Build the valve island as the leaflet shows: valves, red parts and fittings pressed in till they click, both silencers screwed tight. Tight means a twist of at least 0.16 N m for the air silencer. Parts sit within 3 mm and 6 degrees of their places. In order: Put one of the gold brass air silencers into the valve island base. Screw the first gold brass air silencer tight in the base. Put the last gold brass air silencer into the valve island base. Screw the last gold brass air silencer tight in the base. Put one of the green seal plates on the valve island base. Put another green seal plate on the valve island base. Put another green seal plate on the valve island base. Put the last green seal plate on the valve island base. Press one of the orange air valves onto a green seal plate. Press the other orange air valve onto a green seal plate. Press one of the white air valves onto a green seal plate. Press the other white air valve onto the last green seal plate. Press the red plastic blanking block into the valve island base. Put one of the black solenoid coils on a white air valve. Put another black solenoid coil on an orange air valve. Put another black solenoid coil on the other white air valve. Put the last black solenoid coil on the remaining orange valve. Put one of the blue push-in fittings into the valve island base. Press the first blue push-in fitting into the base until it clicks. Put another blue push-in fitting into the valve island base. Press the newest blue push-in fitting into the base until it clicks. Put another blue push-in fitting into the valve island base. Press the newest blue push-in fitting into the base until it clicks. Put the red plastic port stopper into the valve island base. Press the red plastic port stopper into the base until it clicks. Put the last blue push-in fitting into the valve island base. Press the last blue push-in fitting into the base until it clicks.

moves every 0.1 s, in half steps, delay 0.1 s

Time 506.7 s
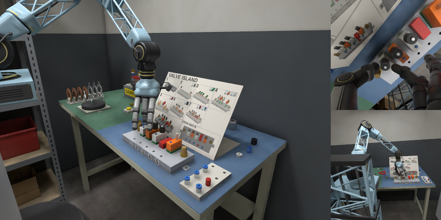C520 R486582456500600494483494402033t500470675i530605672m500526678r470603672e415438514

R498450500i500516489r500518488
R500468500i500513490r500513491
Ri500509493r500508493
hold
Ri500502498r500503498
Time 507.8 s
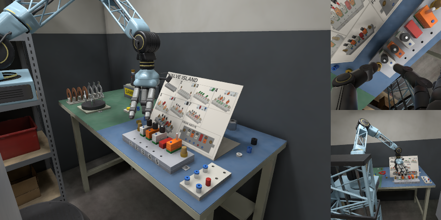C520 R485575456500600494483494402036t500469675i530625657m500528678r470625657e412435514

R485500490 B510500500
R480498486 B511500500
R478500485 B513500500
R478500483 B515500500
R476500483 B516500500
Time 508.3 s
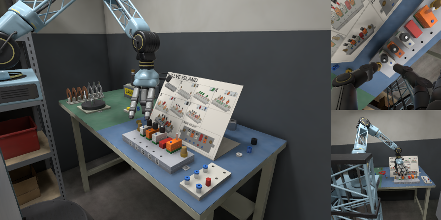C520 R485575456500600494483494402036t500469675i530625657m500528678r470625657e416432515

R474500483 B516500500
R471500482 B516500500
R475500481e496492499 B516500500
R478500483 B516500500
R476500485 B515500500
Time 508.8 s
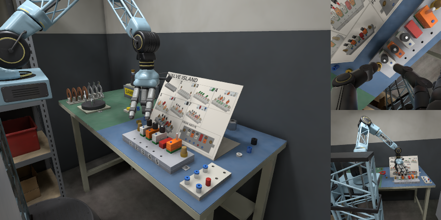C520 R486575456500600494483494402036t500469675i530625657m500528678r470625657e422429518

R478500487 B513500500
R480500486 B511500500
R485498490 B510500500
R489498491 B508500500
R493500495 B505500500
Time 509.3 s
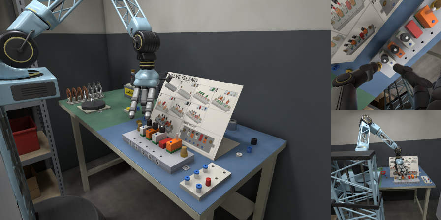C520 R486575457500600494483494402036t500469675i530625657m500528678r470625657e426426519

R496500497
hold
hold
hold
R514482498500494500500
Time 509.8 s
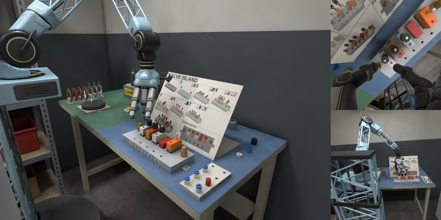C520 R486575456500600494483494402036t500469675i530625657m500528678r470625657e426426520

R529462494500488500500
R551440491498482498500
R569426489498478498500
R583416489498474500500
R593412486498472500500e510496483
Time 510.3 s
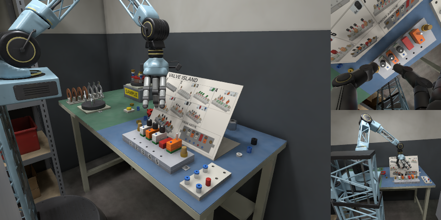C520 R500559454502600493500493400036t500469675i530625657m500528678r470625657e424423516

R599414485498472498500e518502482
R603418489498472498500
R607422486498472498500
R613428485498472500500
R617438485498474498500
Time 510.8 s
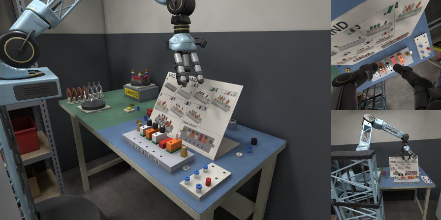C520 R527538451504600491525491404036t500469675i530625657m500528678r470625657e432425510

R620446488498474498500
R623458488498476498500e570546465
R627470487498476498500
R631492487498478498500
R629510487498480498500
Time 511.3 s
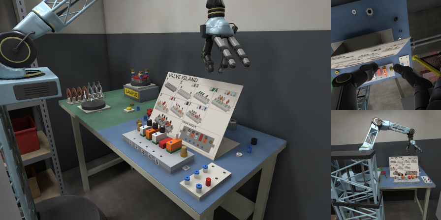C520 R559528448505599489546488412036t500469675i530625657m500528678r470625657e451438499

R624538490500484498500
R616562493499486496500
R602586493499490496500
R586602493499492496500e565610455
R568618495502494498500
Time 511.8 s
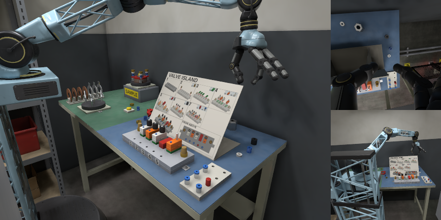C520 R587544446506599488555486418036t500469675i530625657m500528678r470625657e472464484

R554626497
R540630499501498496500
R530632500
R520630501
R514624500
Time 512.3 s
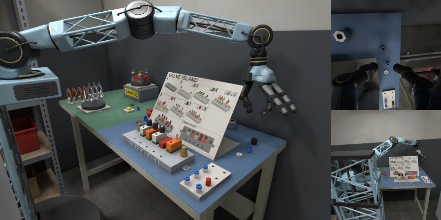C520 R597576445507599488557486419036t500469675i530625657m500528678r470625657e481489476

R508606499
R504582499e506552501
R500546502e503526506
Re501510508
hold
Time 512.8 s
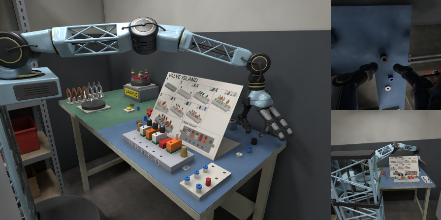C520 R599593445508599489557486419036t500469675i530625657m500528678r470625657e482500475

hold
hold
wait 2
R498500502
hold
hold
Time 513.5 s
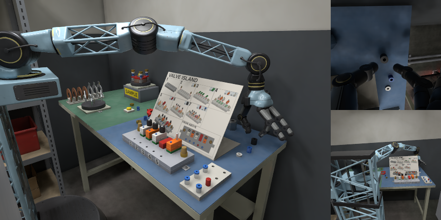C520 R598594445508599489557486419036t500469675i530625657m500528678r470625657e482500475

hold
R504520499
R508538501
R508550501
R504544501
